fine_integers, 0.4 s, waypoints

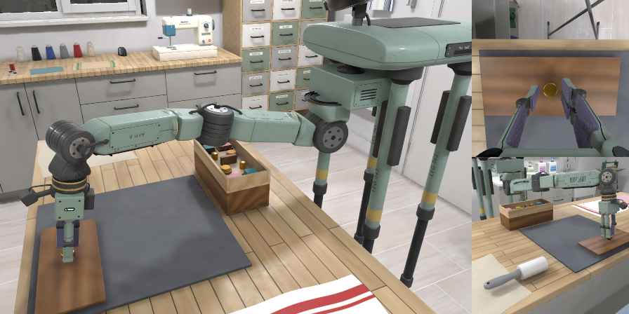R 963 131 57, 21 0 -98, 0 -100 0, 40. Base. Camera 871 841 585, -35 -82 -45, -92 39 0
96277,13082,5738,31222,-5,3280,4028,0,0,0

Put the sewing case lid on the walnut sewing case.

96477,13049,4693,31217,-7,3308,4028,-21,15,0
